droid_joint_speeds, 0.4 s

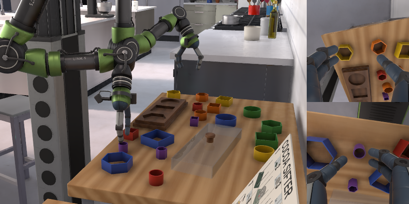R joints -27 -37 129 -39 -100 -80, 228 -221 884, 0 0 -100, -23 97 0, 40, tips 0 -29 145, 12 28 147, -12 28 147. L joints 62 -9 125 40 -102 116, 291 470 970, 0 0 -100, 96 -26 0, 74, tips 0 46 146, 12 -45 147, -12 -45 147. Torso joints 715. Base. Camera 653 -1268 1336, -28 91 -29, 96 30 0

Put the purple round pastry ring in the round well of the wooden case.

[-0.01, 0.01, -0.03, 0.00, 0.01, 0.02, 0.68, 0.000, 0.000, 0.000, 0.000, 0.000, 0.000, 0.000, 0.000, 0.000, 0.00, 0.00, 0.00, 0.00, 0.00, 0.00, 0.42, 0.000, 0.000, 0.000, 0.000, 0.000, 0.000, 0.000, 0.000, 0.000, 0.000, 0.000, 0.000, 0.000]
